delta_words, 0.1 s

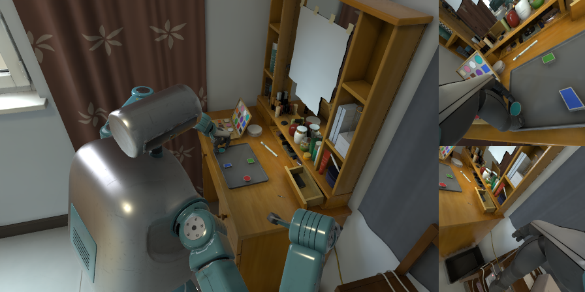R 242 651 389, 0 100 0, 76 0 65, 96, tips 15 -12 123, 21 106 124, 4 106 125. L 15 858 1013, 0 100 0, -74 0 -67, 21, tips 15 -22 124, 15 -72 125, 6 -44 74. Base. Camera 877, 0 64 77, 100 0 0

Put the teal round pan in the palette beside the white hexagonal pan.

L right 0 close 4t500495500i500504500m500500500 B500500500
